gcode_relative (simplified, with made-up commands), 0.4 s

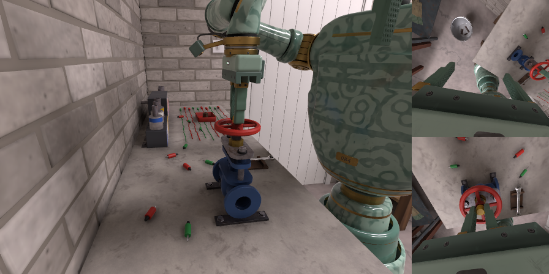R 498 -69 216, 1 0 -100, -35 -94 0, 19. L 513 231 356, 0 0 -100, 0 -100 0, 110. Base. Camera 771 288 334, -45 -82 -35, -88 48 0

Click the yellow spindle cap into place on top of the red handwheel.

T1 G91 G1 X0.0 Y0.0 Z0.0 A0.0 B0.1 C-0.1 S49.7
